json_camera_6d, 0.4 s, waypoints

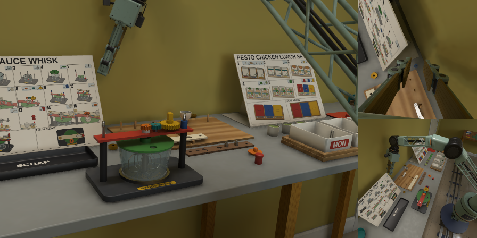R -250 -178 1346, -41 88 25, 1 -27 96, 34. Base. Camera 1303, 6 -96 -28
{"arm": {"position": [-0.250, -0.178, 1.346], "rotation": [-0.914, -0.395, -0.097, 0.015, -0.270, 0.963], "gripper": 0.034}, "base": [0.000, 0.000, 0.000]}

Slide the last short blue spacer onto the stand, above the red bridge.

{"arm": {"position": [-0.258, -0.023, 1.391], "rotation": [-0.912, -0.398, -0.097, 0.020, -0.279, 0.960], "gripper": 0.034}, "base": [0.000, 0.000, 0.000]}
